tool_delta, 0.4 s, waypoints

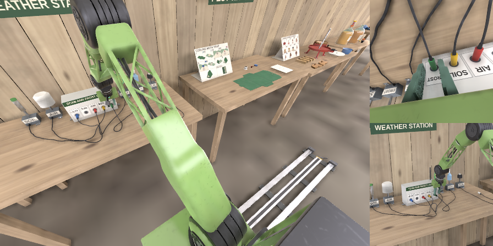R -505 604 838, -19 94 30, -84 0 -54, 30. Base. Camera 670, 0 68 74, 100 0 0

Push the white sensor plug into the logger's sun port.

R512448475501501502500 B500500500
